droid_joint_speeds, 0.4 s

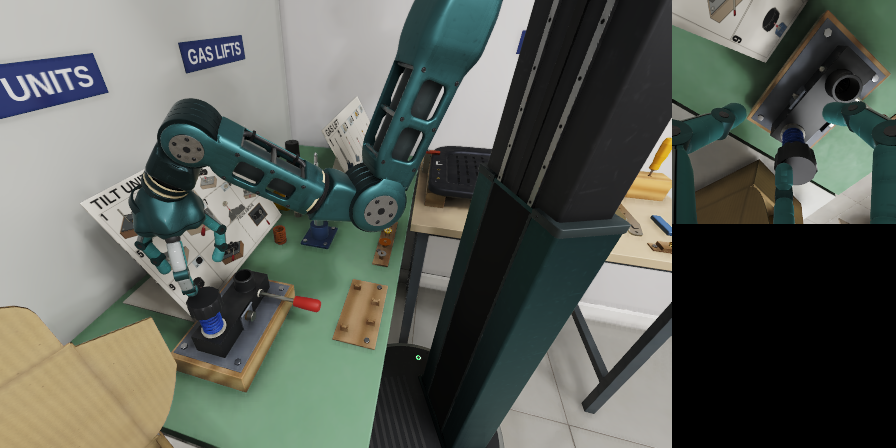R joints -8 12 113 -14 -87 -161, 485 29 178, 1 0 -100, -97 26 -1, 76, tips 0 -47 152, 42 24 153, -38 22 152. Torso joints 758. Base. Camera 280 431 529, -8 -82 -57, -99 10 -1

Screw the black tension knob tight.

[-0.28, -0.10, 0.12, -0.06, -0.06, 0.09, 0.49, 0.000, 0.000, 0.000, -0.002, -0.002, 0.000, 0.000, 0.000, -0.001, 0.000, 0.000, 0.000, -0.002]
